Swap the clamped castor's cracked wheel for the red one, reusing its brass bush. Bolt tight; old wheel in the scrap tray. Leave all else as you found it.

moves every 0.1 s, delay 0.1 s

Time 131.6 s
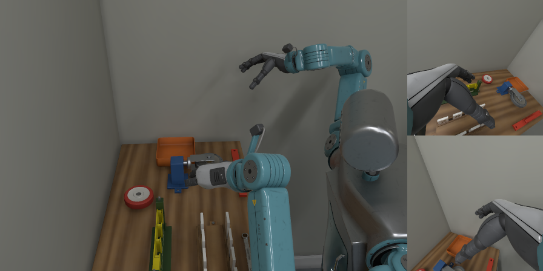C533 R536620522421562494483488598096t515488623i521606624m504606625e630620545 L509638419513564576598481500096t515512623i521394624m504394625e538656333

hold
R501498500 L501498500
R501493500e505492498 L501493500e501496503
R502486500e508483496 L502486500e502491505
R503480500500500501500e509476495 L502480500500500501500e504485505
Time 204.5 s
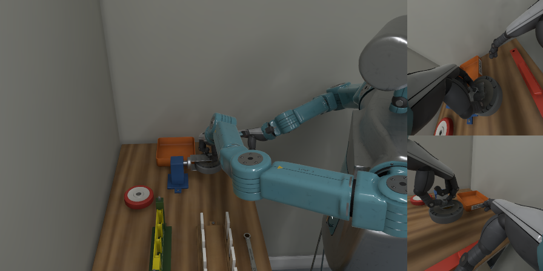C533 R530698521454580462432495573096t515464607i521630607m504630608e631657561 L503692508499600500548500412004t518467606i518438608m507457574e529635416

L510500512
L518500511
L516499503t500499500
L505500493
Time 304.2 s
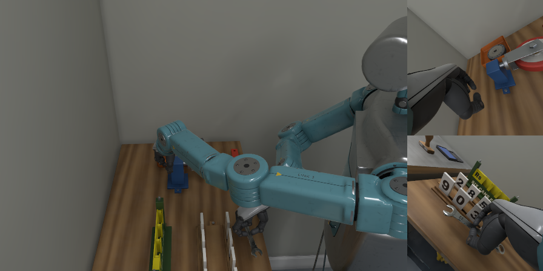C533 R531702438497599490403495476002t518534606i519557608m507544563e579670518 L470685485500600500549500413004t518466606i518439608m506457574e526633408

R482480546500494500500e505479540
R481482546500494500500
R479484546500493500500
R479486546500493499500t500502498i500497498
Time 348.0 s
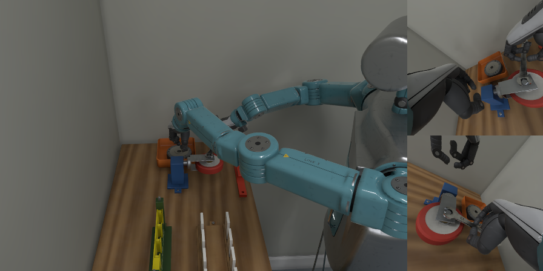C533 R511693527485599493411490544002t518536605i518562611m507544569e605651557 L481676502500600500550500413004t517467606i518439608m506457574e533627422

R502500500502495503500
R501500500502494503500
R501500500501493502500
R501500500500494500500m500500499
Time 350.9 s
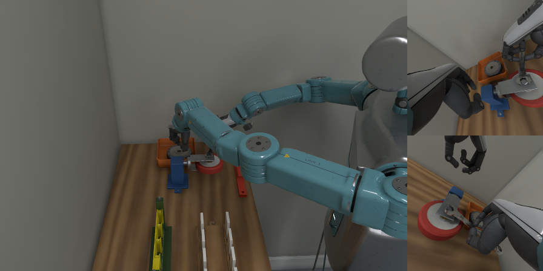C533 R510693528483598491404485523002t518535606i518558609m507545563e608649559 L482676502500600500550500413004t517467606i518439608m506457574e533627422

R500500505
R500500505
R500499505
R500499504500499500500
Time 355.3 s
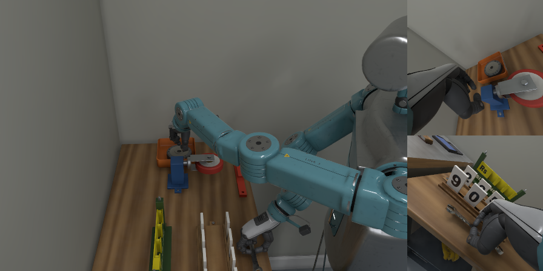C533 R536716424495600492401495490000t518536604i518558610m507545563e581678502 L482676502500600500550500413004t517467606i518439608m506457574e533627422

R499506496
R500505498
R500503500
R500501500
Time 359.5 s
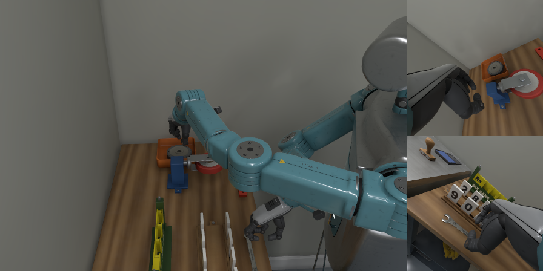C533 R542699424496600491401495490012t518528607i517566608m507543574e577674500 L483665495500600500550500413004t517467606i518439608m506457574e526623409

done
